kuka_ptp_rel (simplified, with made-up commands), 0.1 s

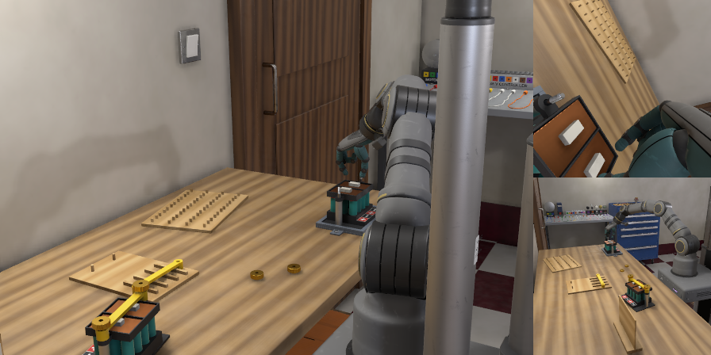R joints 76 43 15 61 25 52 -85, 364 -507 110, 1 -26 -96, 100 2 1, 17, tips 12 19 104, 12 60 105, 6 37 58. Torso joints 461. Base. Camera -253 848 573, 51 -81 -30, -85 -53 -3

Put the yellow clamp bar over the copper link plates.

GRIP(18.0)
